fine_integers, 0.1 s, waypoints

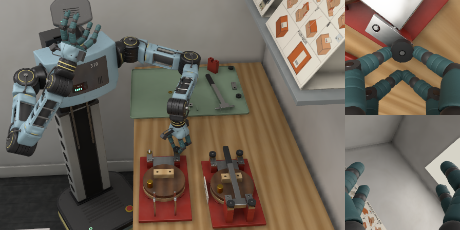R 350 -67 679, -25 61 75, 29 -70 66, 99, tips 19 -58 131, 19 58 131, -19 58 131, -19 -58 131. L 487 227 79, -1 8 -100, -100 -9 0, 22, tips 20 19 130, 19 -19 131, -19 -5 130, -19 5 130. Base. Camera 1540 -517 1282, -65 43 -63, 56 83 0
35019,-6684,67937,1988,-9692,-25923,9947,1858,-5781,13086,1857,5786,13126,-1857,5788,13096,-1857,-5805,13108,48673,22654,7925,-22760,20804,992,2167,1978,1878,13001,1857,-1909,13059,-1857,-502,12951,-1857,490,12956,0,0,0

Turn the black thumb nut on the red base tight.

35032,-6779,67930,2031,-9725,-25901,9952,1858,-5819,13089,1857,5781,13131,-1857,5732,13122,-1857,-5803,13112,48503,22625,7921,-23493,20032,1024,683,1995,1271,12797,1857,-1013,12761,-1857,306,12549,-1857,-318,12553,-9,15,-2
